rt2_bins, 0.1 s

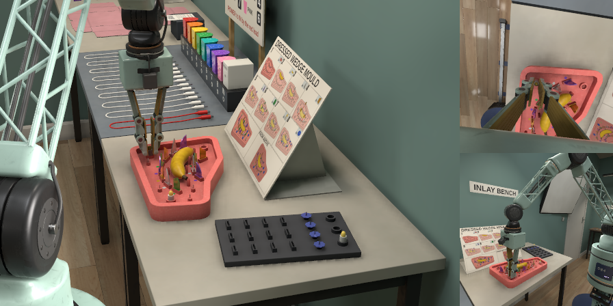R 780 -340 859, 0 0 -100, 0 -100 0, 12. Base. Camera -959 -50 1653, 87 -25 -42, -28 -96 0

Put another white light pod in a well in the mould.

0 128 128 128 128 128 128 255 128 128 128
